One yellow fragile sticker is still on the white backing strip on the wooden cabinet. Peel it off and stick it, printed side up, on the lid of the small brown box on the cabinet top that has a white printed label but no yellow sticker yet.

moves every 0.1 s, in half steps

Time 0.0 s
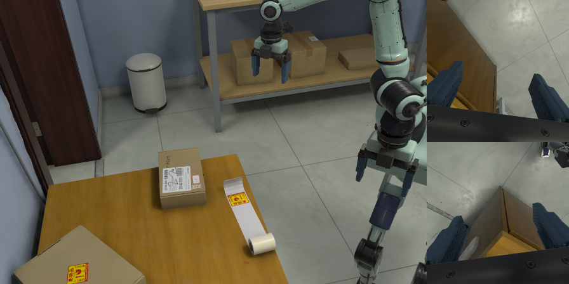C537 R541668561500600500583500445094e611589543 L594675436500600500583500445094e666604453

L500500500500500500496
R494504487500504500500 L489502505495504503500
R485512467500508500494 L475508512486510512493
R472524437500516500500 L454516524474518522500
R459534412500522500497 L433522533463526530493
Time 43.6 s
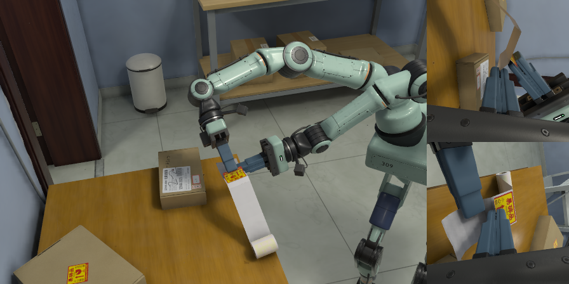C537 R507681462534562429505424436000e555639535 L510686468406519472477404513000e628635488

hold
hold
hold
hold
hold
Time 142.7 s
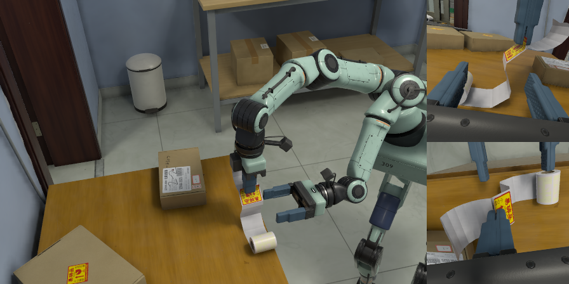C537 R516687449499600504528505404000e566632503 L529698444404495473473503596081e624651501

R501500494e485520506 L502500496501500502509
R504498485 L504502488502500503500e498508497
R508500473 L506504484504500502500e497512495
R510500464
R511502463
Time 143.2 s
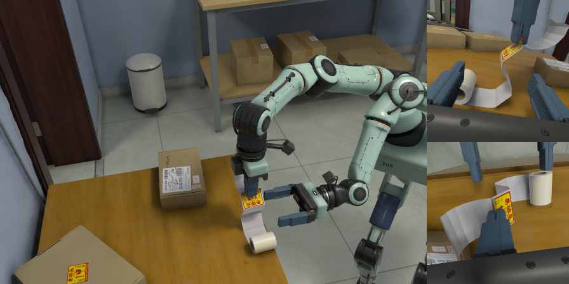C537 R517687445499600504528504404000e565636501 L530698443404494473473501596090e624652501

R510500469 L501502497
R507500478
R504500485
hold
hold
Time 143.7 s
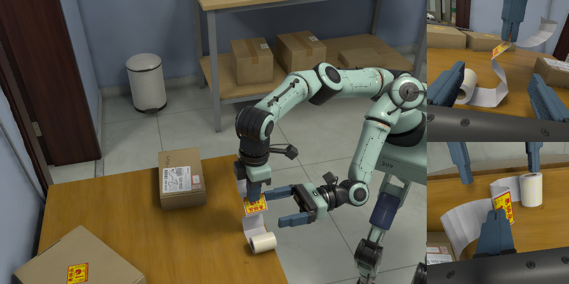C537 R519687441499600504528505404000e567638496 L530698442404494473473501596090e624652501

hold
hold
R500500500496500498500
R500500500492500496500
R500500500484500494500
R499500498476500492500
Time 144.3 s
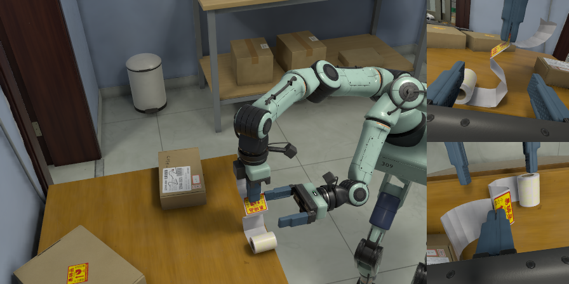C537 R519687441501600499528499404000e566638498 L530698442404494473473501596090e624653501

R499500498467500491500
R501500497460500488500 L500498500
R502500496455502487500 L500494500503498501500
R503498498452502487500 L501488497507494500500
R503498498449500486500 L501482497514490500500
